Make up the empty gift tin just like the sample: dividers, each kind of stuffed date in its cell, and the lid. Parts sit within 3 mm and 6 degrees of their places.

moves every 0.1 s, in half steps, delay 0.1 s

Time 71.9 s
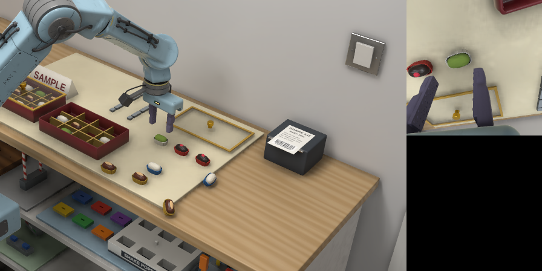C532 R487722619500600501422500562048e434630570

hold
hold
R498516499500486500500
R497532496500472500500
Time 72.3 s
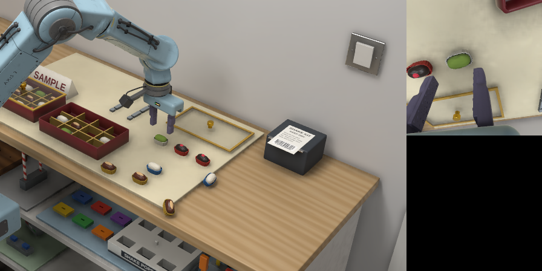C532 R486722619501600501421500561048e434630570

R499536497500480500500
R501530498501492498500
R501522498
R501514498500500500492
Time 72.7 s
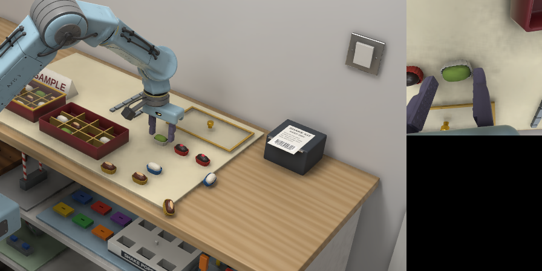C532 R486730618501600501414500551048e437633570

R503506499
R503502499
hold
hold
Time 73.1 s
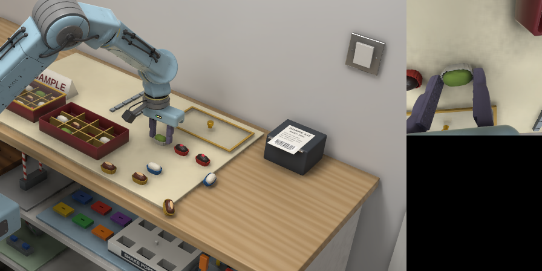C532 R487731618501600501414500551040e438633570

hold
R500482500
R498460499
R486438502500502500500
R465434508
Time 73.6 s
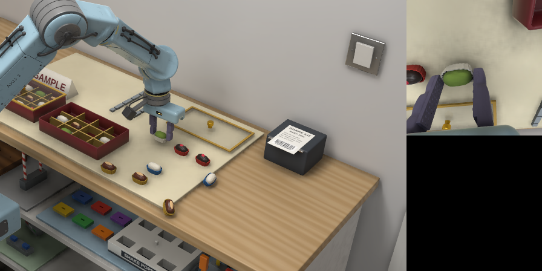C532 R486725618501600501414500551040e434630569

R431452513500504500500
R403476517500504500500e440458495
R390492520500504500500
R392500517500504500500
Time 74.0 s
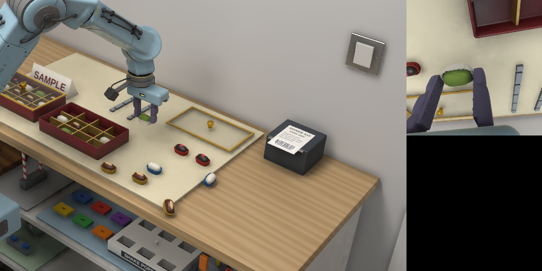C532 R470716621501600501416500554040e421621568

R403504517499504502500
R415508514499504502500
R444516511
R469522505
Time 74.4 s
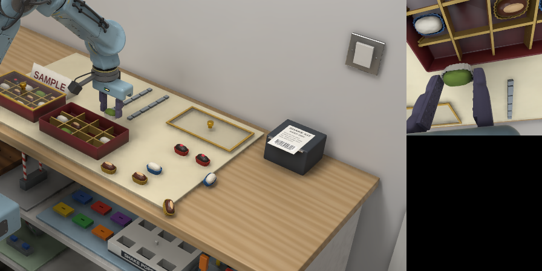C532 R451717624501600501417500556040e413617570

R486516502
hold
hold
R502500501500502500500
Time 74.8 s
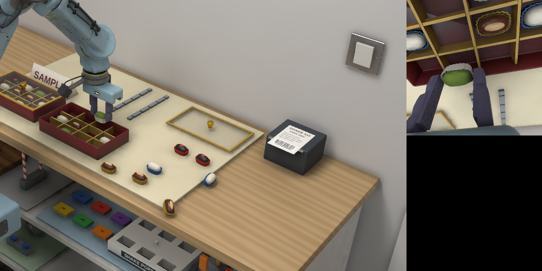C532 R447720624500600501417500556040e412617571

hold
R500500500
R501502498
R501518498500498500500
R500532500
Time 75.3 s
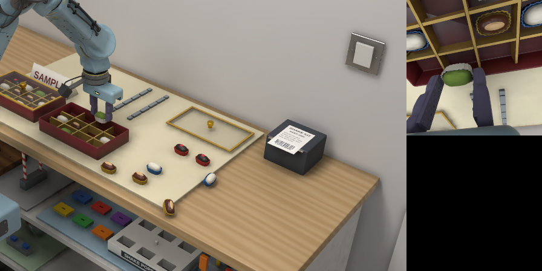C532 R447721624501600501418500557040e413617572

R500530500
R498518499500498500503
R498510499
hold
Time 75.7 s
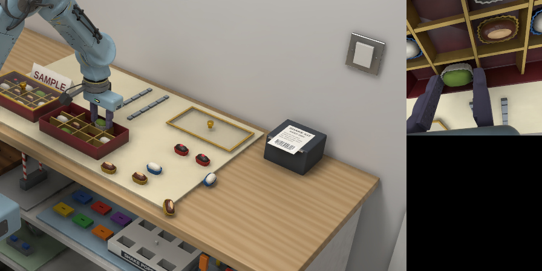C532 R447726624500600501417500556043e416619573

hold
hold
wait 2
R500478500500502500505
R507458499
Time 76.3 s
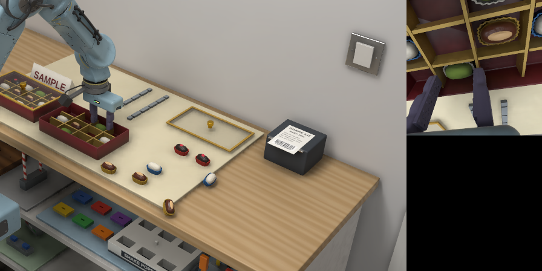C532 R447727624500600501417500556043e416619573

R533454487
R565462476500502500500
R590476466502504501500
R603490461500504500500e552522476
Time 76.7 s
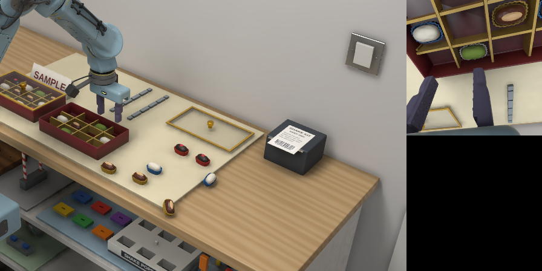C532 R454718622501600501418500557048e414617570

R609500457500504500500
R612502457500504500500
R607502458500504500500
R607502458500504500500
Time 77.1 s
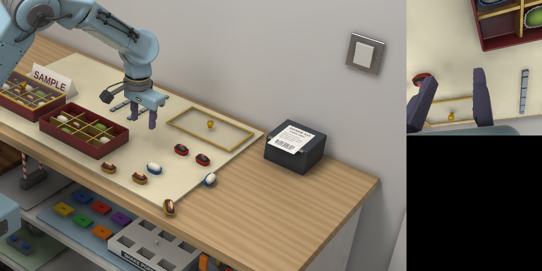C532 R478717613500600501419500559048e425623565

R609500457501504498500
R606500460501504498500
R595506464500504500500
R585514468
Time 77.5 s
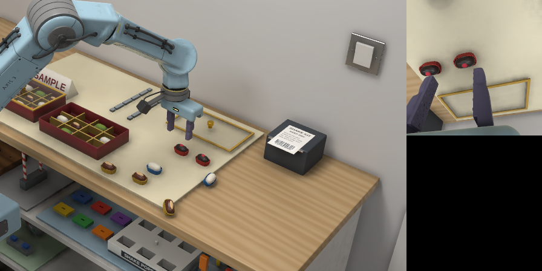C532 R504717603501600501421500562048e441635563

R557524479
R529526490499502497500
R511518496
hold
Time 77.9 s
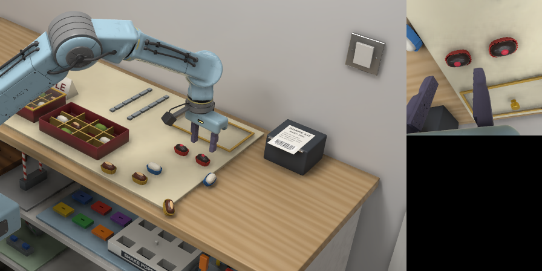C532 R514721599501600500422500563048e446641563

hold
hold
R499516502e508510493
R498532504500498500500e514516494
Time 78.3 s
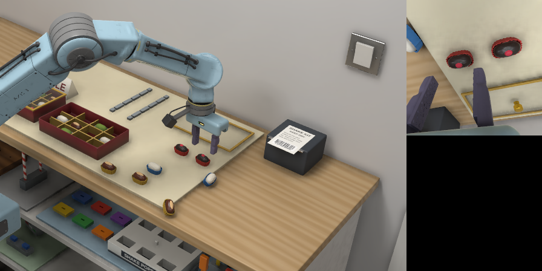C532 R515722599501600500422501563048e447641563

R502538501e513516500
R502530501
R501524498
R502516496500500500492
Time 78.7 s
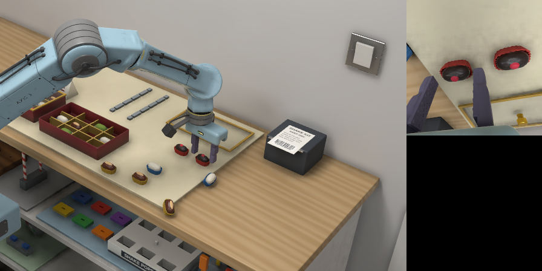C532 R515730600501600500422501562048e449645562

hold
R503502499
R503500499
hold
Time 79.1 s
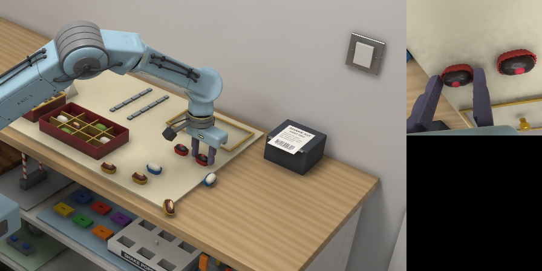C532 R515731599501600500422501562041e450645562

hold
hold
R500478500
R497456501
R479438501499500497500
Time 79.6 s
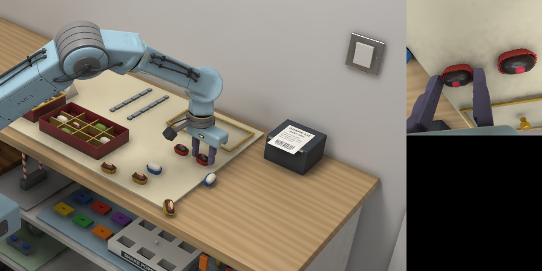C532 R515730599501600500422501562040e449645562

R457434501497498496500
R421450502495498493500
R396480503493498492500
R386496507495496493500
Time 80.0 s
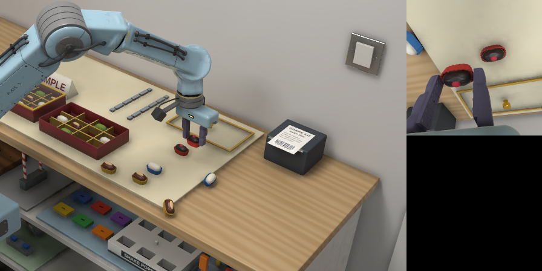C532 R503717599505600498421506561041e434629562

R382498505495496493500
R383498503492496494500
R385500504492496494500e420454505
R384500506495498493500
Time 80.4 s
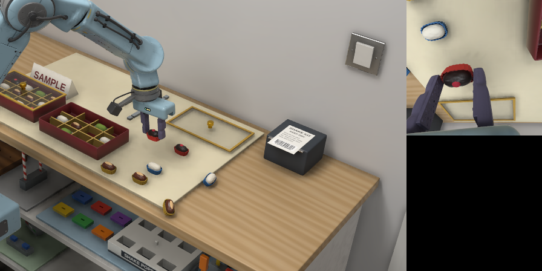C532 R477716600511599493420513559041e416617563

R385500504495498493500
R394504504495496493500
R410512503494496495500
R439522502495498496500
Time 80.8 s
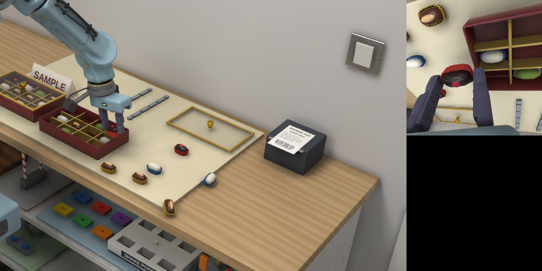C532 R453717601517598490420520556041e399611565

R468528502
R488520501
hold
hold
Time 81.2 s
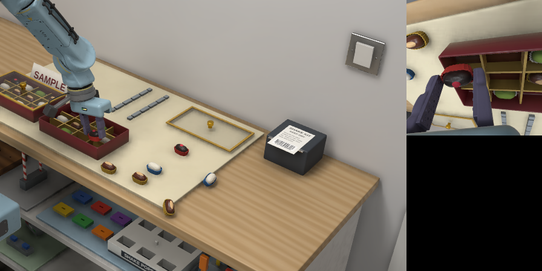C532 R447721601519598489420522556041e399611566

hold
R500512500498500499500
R500522500
R500524500500500500500
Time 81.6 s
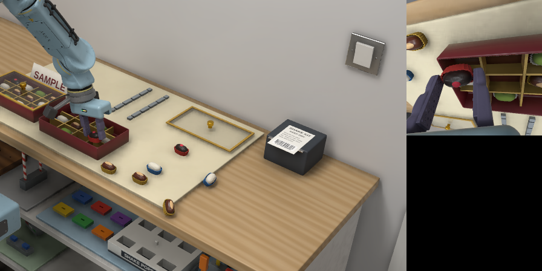C532 R447723601519598488420522556041e400611567

R501518498500500500503
R500510500
hold
hold
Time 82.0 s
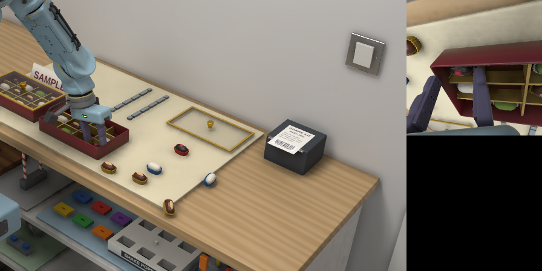C532 R447726601519598488420522555044e403613568

hold
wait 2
R501480498502500501505
R503462493503498504500
R515460469506494510500
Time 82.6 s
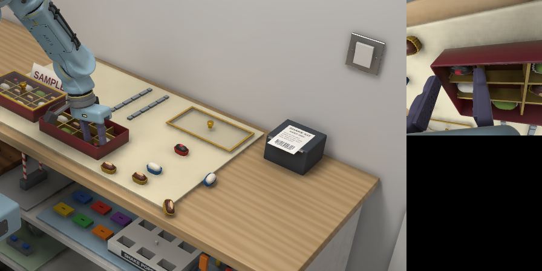C532 R447723601518598489420521555046e400611566

R530472443510490516500
R538486427513488520500
R534502430513488520500
R528514447510490516500e534512461
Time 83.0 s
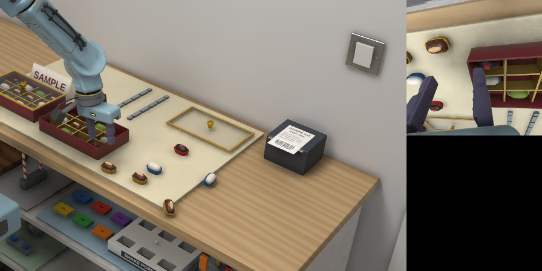C532 R452718590509599496415510551049e399610559

R518520467506492510500e535512470
R507516486
R502506496
hold
